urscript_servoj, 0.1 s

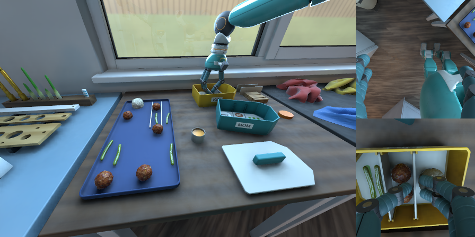R joints 45 87 -52 81 96 -69 -51, 425 -536 58, 3 5 -100, 57 82 6, 11, tips 0 -14 145, 12 13 146, -12 13 147. L joints 126 88 -73 121 -50 104 -24, 298 239 424, 0 0 -100, 0 -100 0, 126, tips 0 75 145, 12 -74 147, -12 -74 147. Torso joints 478. Base. Head -46 36. Camera 169 -63 267, 57 -58 -58, -72 -70 0
servoj([0.7784, 1.5098, -0.9023, 1.4194, 1.6709, -1.2087, -0.8817]) # right
rq_move(233) # right
set_thumb([0.000, -0.014, 0.145]) # right
set_index([0.012, 0.013, 0.146]) # right
set_middle([-0.012, 0.013, 0.147]) # right
servoj([2.1907, 1.5319, -1.2819, 2.1144, -0.8738, 1.8108, -0.4168]) # left
rq_move(0) # left
set_thumb([0.000, 0.075, 0.145]) # left
set_index([0.012, -0.074, 0.147]) # left
set_middle([-0.012, -0.074, 0.147]) # left
set_torso([0.478])
set_base([0.000, 0.000, 0.0000])
set_head([-0.7991, 0.6219])

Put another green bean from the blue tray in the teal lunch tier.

rq_move(231) # right
set_thumb([0.000, -0.015, 0.146]) # right
set_middle([-0.012, 0.014, 0.147]) # right
set_base([0.000, 0.000, -0.0003])
